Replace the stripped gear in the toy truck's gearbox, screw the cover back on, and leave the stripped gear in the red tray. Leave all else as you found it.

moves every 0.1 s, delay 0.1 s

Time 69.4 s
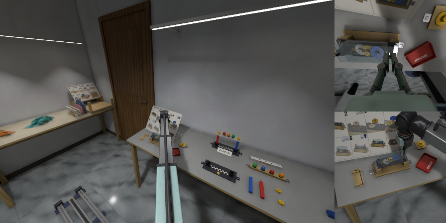C525 R495669481500600500595500469005e496615457

R500501500500493500500
hold
hold
R500501500500523500510
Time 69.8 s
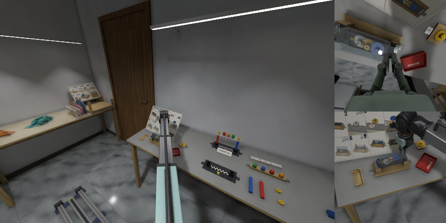C525 R495669481500600500598500480005e496615456

R500501500500546500507
R500501500500563500500
R500500500500567500500
R500500500500568500500
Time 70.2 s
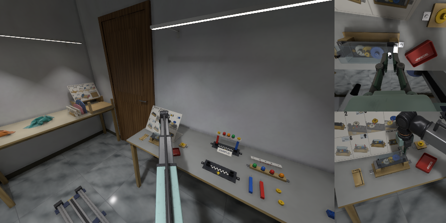C525 R495669481500600500580500441013e496615456

R500500500500568500500
R500500500500567500500
R500500500500567500500
R500500500500567500500
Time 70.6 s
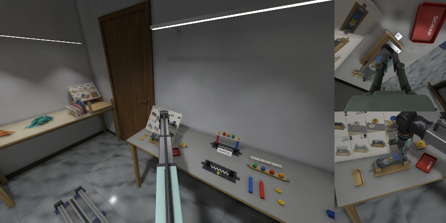C525 R495669481500600500500500400013e496615456

R500500500500568500500
R500500500500568500500
R500500500500568500500
R500500500500567500500
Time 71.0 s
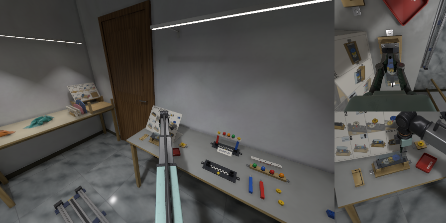C525 R495669481500600500434500425013e496615456

R500500500500567500500
R500500500500567500500
R500500500500568500500
R500500500501568500500
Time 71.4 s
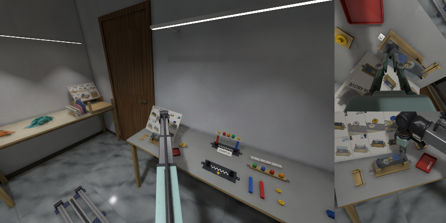C525 R495669481500600500400500498013e496615457

R500500500501568500500
R500500500500567500500
R500500500500567501500
R500500500500567501500
